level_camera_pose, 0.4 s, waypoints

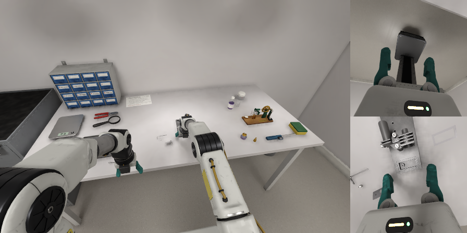R 53 710 680, -5 91 42, 99 0 11, 72. L -183 565 334, 0 100 0, 99 0 17, 72. Camera 1493, 0 64 77, 100 0 0
R513678420495591542599500511072 L454641334500600500599500517072

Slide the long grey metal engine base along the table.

R513681424495591542599500511072
